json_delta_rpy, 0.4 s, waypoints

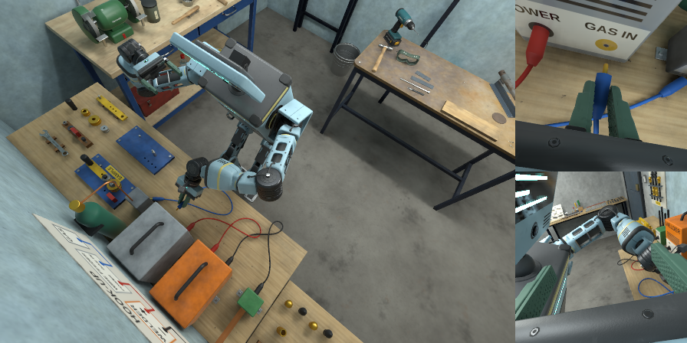R 343 -169 442, 1 100 -7, 100 -1 -7, 110. L 593 96 87, 61 2 -79, 2 -100 -1, 16. Base. Camera 728 520 1174, -39 -23 -89, -64 76 9

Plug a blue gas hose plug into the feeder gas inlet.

{"right": {"position": {"x": -0.3, "y": 0.0, "z": 0.1}}, "left": {"position": {"x": 19.2, "y": 2.8, "z": -21.3}, "rotation": {"roll": -0.1, "pitch": -0.1, "yaw": 0.0}, "grip": 0.00}, "base": {"forward": 0.6, "left": -0.1, "turn_left": 0.0}}
